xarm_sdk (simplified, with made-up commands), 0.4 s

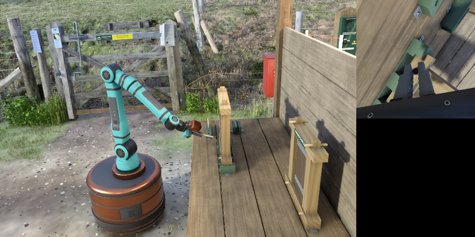R 633 154 91, 67 54 -52, -10 75 66, 11. Base. Camera 1536 -1554 1011, -49 78 -38, 86 50 -8
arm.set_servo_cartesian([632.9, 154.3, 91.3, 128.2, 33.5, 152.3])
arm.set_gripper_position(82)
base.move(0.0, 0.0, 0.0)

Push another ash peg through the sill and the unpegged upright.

arm.set_servo_cartesian([664.2, 128.4, 62.5, 141.0, 56.2, 171.7])
arm.set_gripper_position(0)
